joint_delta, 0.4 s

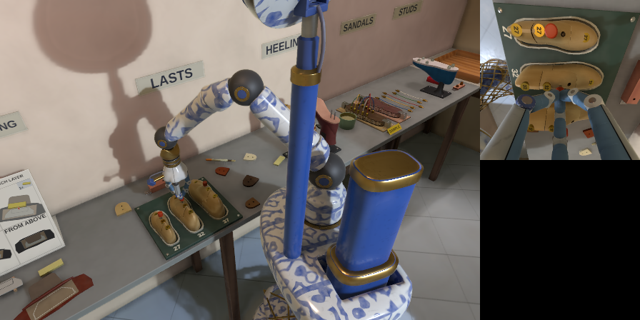R joints -57 38 4 93 -5 50 71, 320 427 121, 1 -3 -100, 99 -13 2, 0, tips 0 -8 146, 7 3 145, -5 3 145. Torso joints 535. Base. Camera -599 425 922, 78 -20 -59, -28 -96 -5

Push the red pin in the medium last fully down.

R500509499506500486501500t500503498i492497496m509497496 B500500500
